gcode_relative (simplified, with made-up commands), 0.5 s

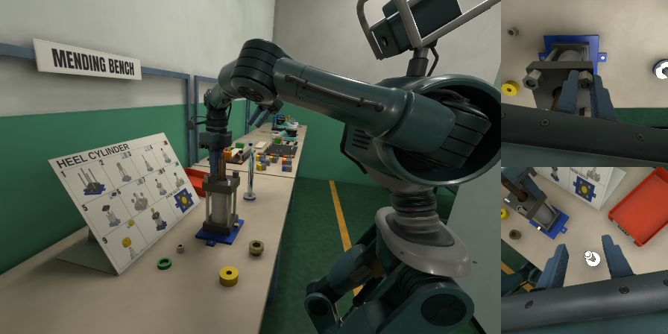R 458 -232 317, 45 45 -77, 71 -71 0, 46. L 521 -2 193, 0 0 -100, -24 -97 0, 17. Base. Camera 255 674 430, 22 -93 -30, -97 -24 5

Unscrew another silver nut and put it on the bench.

T2 G91 G1 X0.1 Y0.4 Z0.2 A0.1 B0.0 C57.5 S0.1
